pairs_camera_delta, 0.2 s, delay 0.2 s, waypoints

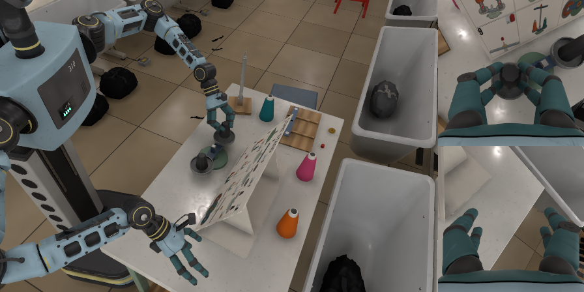R -63 303 815, 59 66 46, 19 45 -88, 106, tips 18 -61 131, 19 61 131, -19 61 131, -19 -61 131. L 21 -77 1189, 34 92 19, -83 39 -40, 21, tips 19 18 130, 19 -19 130, -19 -22 131, -19 19 131. Base. Camera 942, 3 -67 -74

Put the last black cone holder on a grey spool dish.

R: position x=+0 y=+0 z=+1 rotation rx=-0.4 ry=+0.2 rz=-0.2 grip=+1 thumb thumb_x=+1 thumb_y=-1 thumb_z=+0 index index_x=+0 index_y=+1 index_z=+0 middle middle_x=+0 middle_y=+1 middle_z=+0 | L: position x=-2 y=+6 z=+13 rotation rx=+0.1 ry=-0.1 rz=+0.1 grip=-14 thumb thumb_x=+0 thumb_y=-9 thumb_z=-3 index index_x=+0 index_y=+15 index_z=-5 middle middle_x=+1 middle_y=+17 middle_z=-6 ring ring_x=+1 ring_y=-17 ring_z=-7 | base forward=+0 left=-1 turn_left=+0.0
